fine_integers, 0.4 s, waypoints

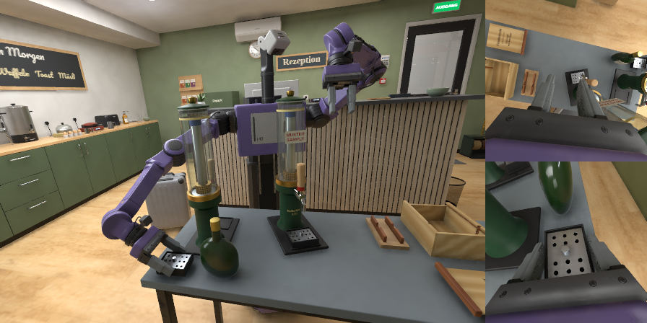R 597 -399 33, 20 79 -58, 97 -24 0, 73. L 547 118 443, 41 -11 -90, -26 -97 0, 40. Base. Camera 1161 -204 498, -96 5 -29, 7 100 -7
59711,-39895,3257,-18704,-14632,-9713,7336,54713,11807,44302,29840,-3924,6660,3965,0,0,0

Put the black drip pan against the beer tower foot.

53337,-41720,8802,-18910,-14629,-9613,6338,54634,11820,44346,29837,-3923,6671,3965,0,0,1
